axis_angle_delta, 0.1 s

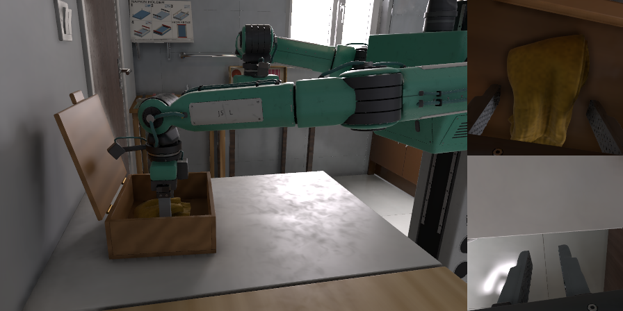R 539 -83 170, 0 -1 -100, 100 -1 0, 30. L 801 106 31, 0 -1 -100, -18 -98 1, 96. Base. Camera 866 763 361, -29 -91 -30, -95 30 1

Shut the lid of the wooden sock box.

right position: 0.0 0.0 0.0; rotation: -0.65 -0.49 0.57 0.1
left position: 0.1 0.0 1.4
base: 0.0 0.0 0.0
